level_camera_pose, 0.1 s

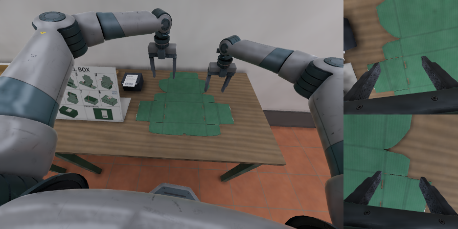R 256 550 577, 0 100 -1, 100 0 -5, 91. L -43 464 602, 0 100 -1, 100 0 -10, 98. Base. Head 9 54. Camera 646, 0 81 58, 100 0 0
R564637394500600499600500495091 L489616400500600499600500490098 B500500500 E500500

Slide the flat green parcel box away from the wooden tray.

R562647396500600499600500495087 L484632400500600500600500493091
